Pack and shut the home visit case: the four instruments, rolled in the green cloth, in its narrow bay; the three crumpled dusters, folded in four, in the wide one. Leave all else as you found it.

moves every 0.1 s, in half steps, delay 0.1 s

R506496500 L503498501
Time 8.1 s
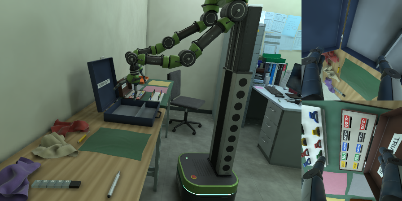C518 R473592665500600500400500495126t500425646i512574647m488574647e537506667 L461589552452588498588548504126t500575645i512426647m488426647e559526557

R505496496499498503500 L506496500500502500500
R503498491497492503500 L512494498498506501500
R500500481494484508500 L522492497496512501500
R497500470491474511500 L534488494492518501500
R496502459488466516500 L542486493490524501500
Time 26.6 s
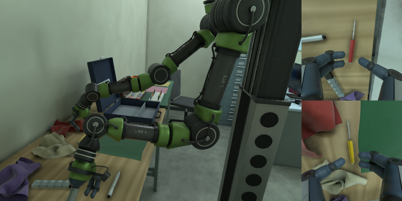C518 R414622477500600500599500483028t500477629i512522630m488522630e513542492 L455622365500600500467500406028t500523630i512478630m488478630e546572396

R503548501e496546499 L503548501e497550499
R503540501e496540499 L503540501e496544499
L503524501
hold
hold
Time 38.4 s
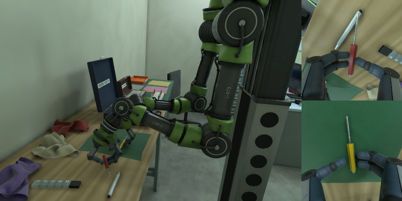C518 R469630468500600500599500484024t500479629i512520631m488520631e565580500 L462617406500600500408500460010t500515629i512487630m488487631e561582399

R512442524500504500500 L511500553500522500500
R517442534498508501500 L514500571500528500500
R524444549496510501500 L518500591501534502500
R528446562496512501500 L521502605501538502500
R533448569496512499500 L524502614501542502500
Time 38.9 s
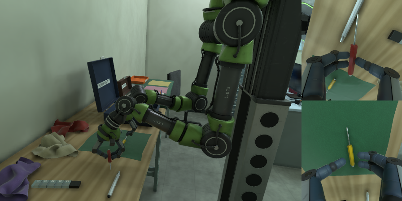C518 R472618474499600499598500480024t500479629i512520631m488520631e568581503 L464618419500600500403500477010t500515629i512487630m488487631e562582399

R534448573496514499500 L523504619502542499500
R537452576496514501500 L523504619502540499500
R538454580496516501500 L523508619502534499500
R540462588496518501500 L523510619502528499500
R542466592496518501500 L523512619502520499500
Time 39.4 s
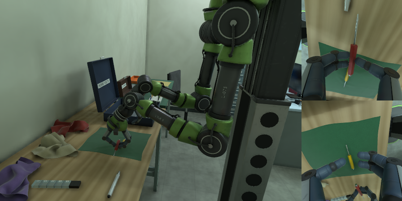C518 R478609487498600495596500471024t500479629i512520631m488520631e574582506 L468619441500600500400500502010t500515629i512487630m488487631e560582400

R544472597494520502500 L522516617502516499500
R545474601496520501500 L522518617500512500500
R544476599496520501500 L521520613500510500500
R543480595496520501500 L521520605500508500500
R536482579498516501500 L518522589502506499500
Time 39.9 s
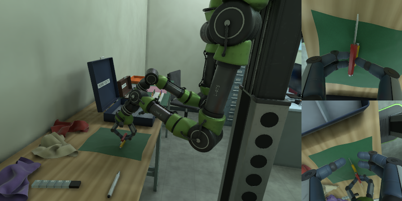C518 R486603507496600492591500458024t500479629i512520631m488520631e583582508 L472622465500600500401500514010t500515629i512487630m488487631e554581406

R531486564498512501500 L514524569
R520490542 L509524548503502501500
R515494527500504500500 L507526527
R509496514 L504524513
R505496509 L504522507
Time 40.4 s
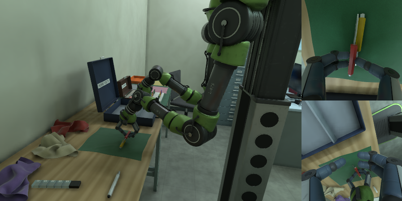C518 R491601519495599490587499451024t500479629i512520631m488520631e587582507 L475627478500600500401500517010t500515629i512487630m488487631e550580412

R504496505 L504516505
L503510503
R503498503 L501506502
hold
hold
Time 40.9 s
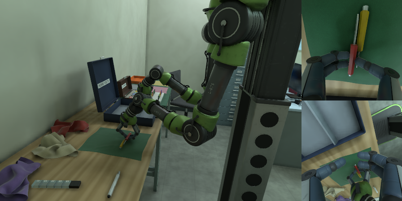C518 R492601521495599491587499451024t500479629i512520631m488520631e587582507 L475631480500600500401500517010t500515629i512487630m488487631e550580413

hold
hold
hold
R501498497
R501500496 L501498497
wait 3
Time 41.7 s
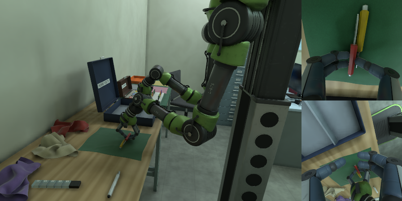C518 R492601521495599491587500451024t500479629i512520631m488520631e587582507 L475631480500600500401500517010t500515629i512487630m488487631e550580413

R501498497 L501500497
L501502497
hold
hold
L502500499
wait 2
Lt500499500i500502499m500502499
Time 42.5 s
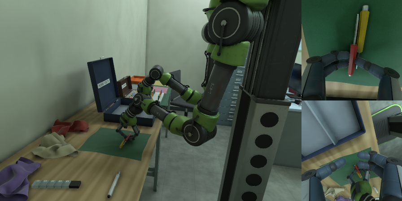C518 R492601521495599491587499451024t500479629i512520631m488520631e587582507 L475631480500600500401500517010t500515629i512487630m488487631e550580412

Lt500501500i500501500m500501500
Lt500502500i500498500m500498500
Lt500503500i500497500m500497500
Li500496500m500496500
Li500496500m500496500
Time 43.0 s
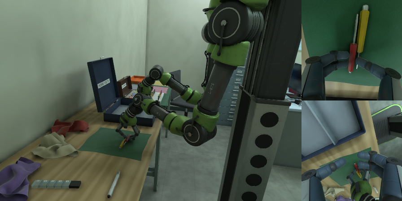C518 R492601521495599491587499451024t500479629i512520631m488520631e587582507 L475631480500600500401500517015t500518629i512485631m488485631e550580412

hold
hold
hold
hold
hold
hold
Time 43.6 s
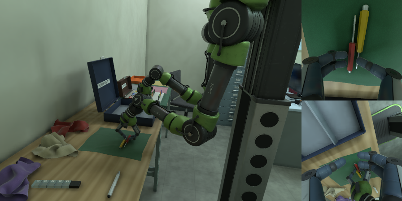C518 R492601521495599491587499451024t500479629i512520631m488520631e587582507 L475631480500600500401500517019t500519629i512482631m488482631e550580412

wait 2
L501494497t500505500i500495500m500495500
L501488497
L501478497t500505500
L501468496
L500460487
L501454477498500501500
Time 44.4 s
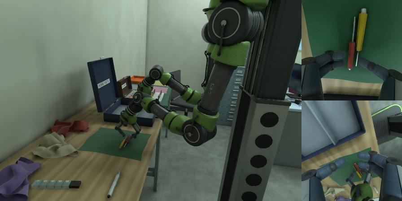C518 R492601521495599491587499451024t500479629i512520631m488520631e587582507 L475628479500600500401500517029t500524629i512477631m488477631e550580412

L501458456496498499500
L500462435496494499500
L497468411494492500500
L498472394494490500500
L497474385492490501500
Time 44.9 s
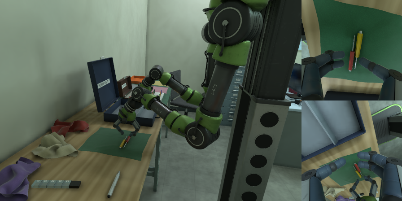C518 R492601521495599491587499451024t500479629i512520631m488520631e587582507 L474620468500600498401500514030t500524629i512477631m488477631e552581409

L498476381492490501500
L498478381490490501500
L498478381490490501500
L498482381490490501500
L498490381492490501500
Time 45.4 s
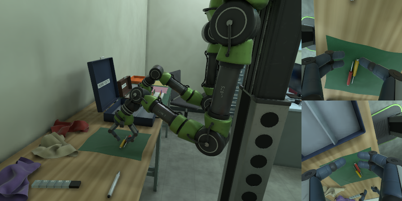C518 R492601520495599491587499451024t500479629i512520631m488520631e587582507 L473615442500600492400500506030t500524629i512477631m488477631e561582400

L498500381492490501500
L498510381492490501500
L500516380492490501500
L500522380492490501500
L500526382492490501500
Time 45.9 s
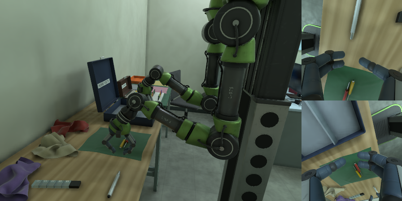C518 R492601520495599491587499451024t500479629i512520631m488520631e587582507 L472617420501599488400501500030t500524629i512477631m488477631e567582397

L500530387492490501500
L500534401494492500500
L499536418494492502500
L499532444
L502528466
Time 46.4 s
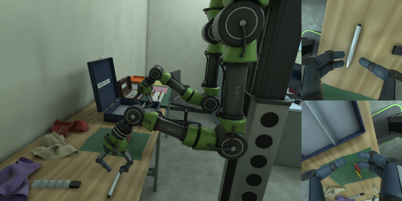C518 R492601520495599491587500451024t500479629i512520631m488520631e587582507 L472623400502599484400500494030t500524629i512477631m488477631e573581397

L501516483
L502508493
hold
hold
hold
hold
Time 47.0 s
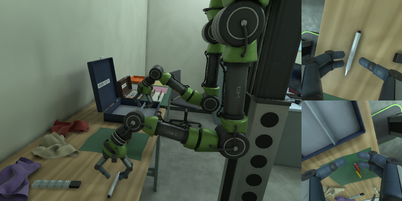C518 R492601520495599491587500451024t500479629i512520631m488520631e587582507 L472626396501599483400500493030t500524629i512477631m488477631e574581398

hold
L501498502
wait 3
L502504499
L502508499
L501516497
L501522497502500499500
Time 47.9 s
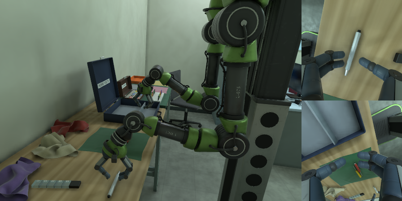C518 R492601520495599491587500451024t500479629i512520631m488520631e587582507 L472627397501599483400500493030t500524629i512477631m488477631e574581398

L501526497502498499500
L501526497
L501522497
L501518497503500501500
hold
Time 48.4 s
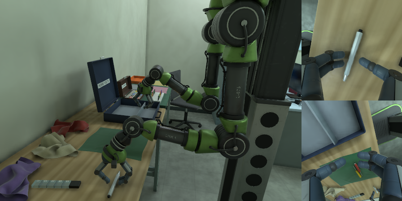C518 R492601520495599491587500451024t500479629i512520631m488520631e587582507 L472632396502599484400500492030t500524629i512477631m488477631e574581398

hold
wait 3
L500500500
L502502499
L501504497
hold
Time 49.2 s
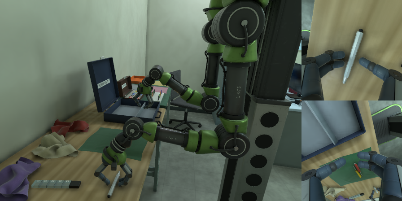C518 R492601520495599491587500451024t500479629i512520631m488520631e587582507 L472633396501599485400500492030t500524629i512477631m488477631e575581398

L502504499
hold
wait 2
Lt500495500i500505500m500505500
hold
L502502499i500505500
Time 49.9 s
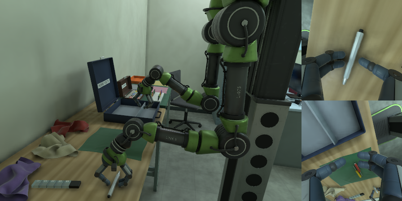C518 R492601520495599491587500451024t500479629i512520631m488520631e587582507 L472634396501599485400500492024t500521629i512480631m488480630e575581398

Lt500495500i500505499m500505500
Li500505500m500504501
Lt500496501i500505500m500504501
Lt500496500i500505500m500504500
Lt500496500i500505500m500505500
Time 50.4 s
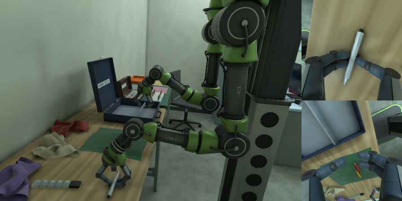C518 R492601520495599491587500451024t500479629i512520631m488520631e587582507 L472634396501599485400500492013t500516629i512486631m488485631e575581398

Lt500501500i500505500m500499500
Li500502500m500499500
Lt500498499i500501499m500501499
Lt500495498i500501498m500503499
hold
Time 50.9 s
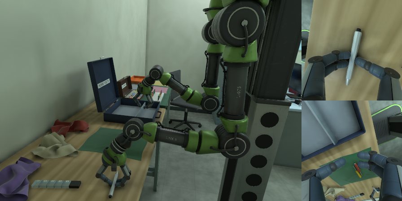C518 R492601520495599491587500451024t500479629i512520631m488520631e587582507 L472634396501599485400500492010t500515629i512489631m488486630e575581398

Lm500503499
Li500503499
hold
hold
L502502499
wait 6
L502498499
L502496499
L502490499
L502484499498500501500
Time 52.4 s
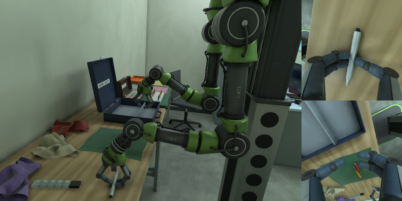C518 R492601520495599491587499451024t500479629i512520631m488520631e587582507 L472634396501599485400500492009t500514629i512489630m488486630e575581398

L501474504
L501464510
L500454525500502500500
L501446542500506500500
L502446565500508500500
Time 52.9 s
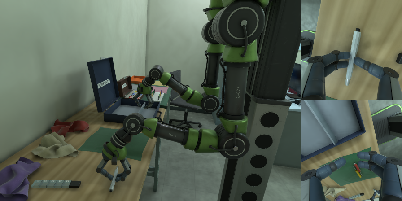C518 R492601520495599491587500451024t500479629i512520631m488520631e587582507 L472628398501599484400500493009t500514629i512489630m488486630e574581398

L506452584500510500500
L507468603500512500500
L508480613500512500500
L510492618499512498500
L512496622501512497500
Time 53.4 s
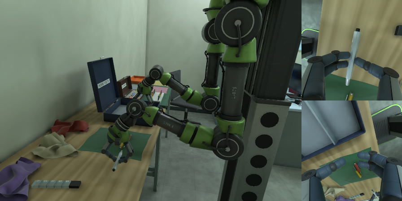C518 R492601520495599491587500451024t500479629i512520631m488520631e587582507 L472620416499599484400499500009t500514629i512489630m488486630e571582396

L512500622502512499500
L512498622502512499500
L512500622502512499500
L512498624502512499500
L512500622502512499500
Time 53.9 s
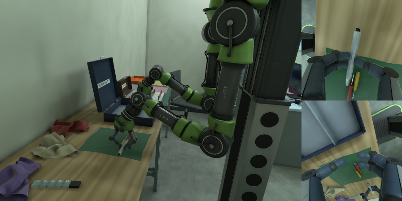C518 R492601520495599491587500451024t500479629i512520631m488520631e587582507 L474620441499599484400500508009t500514629i512489630m488486630e563582399

L513502622500510500500
L514508615500510500500
L513516607502508499500
L511526587502506499500
L509532567
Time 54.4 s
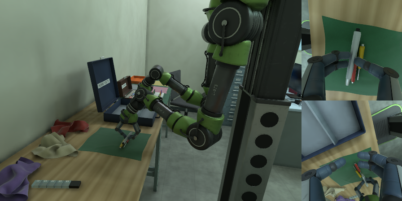C518 R492601521495599491587500451024t500479629i512520631m488520631e587582507 L476622465498599483401500515009t500514629i512489630m488486630e554581408

L506532540
L505528522
L502520508
L503514501
hold
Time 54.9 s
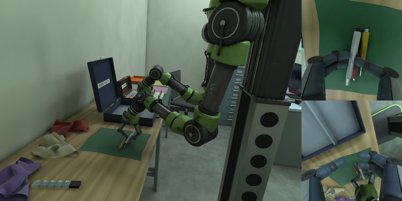C518 R492601521495599491587500451024t500479629i512520631m488520631e587582507 L477628472498599484401500516009t500514629i512489630m488486630e551581412

hold
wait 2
Li500503498m500503499
hold
L502500499500498500500
L500502500501494502500
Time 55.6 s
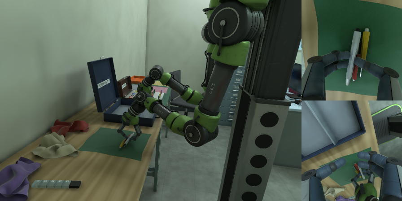C518 R492601521495599491587499451024t500479629i512520631m488520631e587582507 L477629472498599484401500516009t500514629i512489630m488486630e552581412

L499506498501488502500
L499508498501484502500
L499508498500484500500
L499506498500486500500
hold
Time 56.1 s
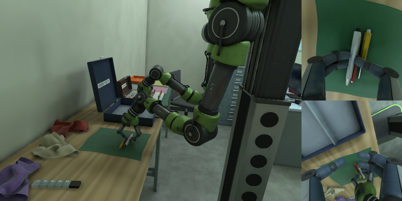C518 R492601521495599491587500451024t500479629i512520631m488520631e587582507 L477630472498599484400500508009t500514629i512489630m488486630e551580413

L501502497
Lt500498500
hold
hold
Lt500499500i500502499m500502499
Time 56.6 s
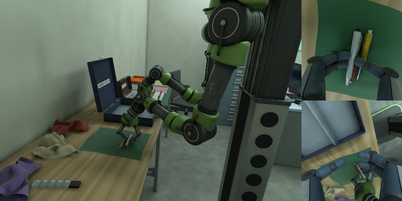C518 R492601521495599491587500451024t500479629i512520631m488520631e587582507 L477630472499599484400500505009t500514628i512489630m488486630e550580413

Lt500500499i500501500m500501500
Lt500502500i500498500m500498500
Lt500503500i500497500m500497500
Li500496500m500496500
L504502499t500503501m500498500
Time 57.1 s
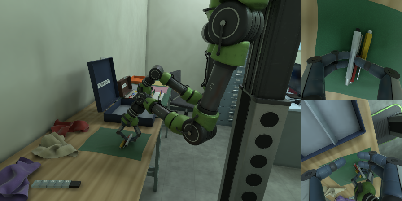C518 R492601521495599491587499451024t500479629i512520631m488520631e587582507 L477630472499599484400500505011t500515628i512488630m488485631e550580413

hold
Lt500503501
hold
hold
Lt500502501
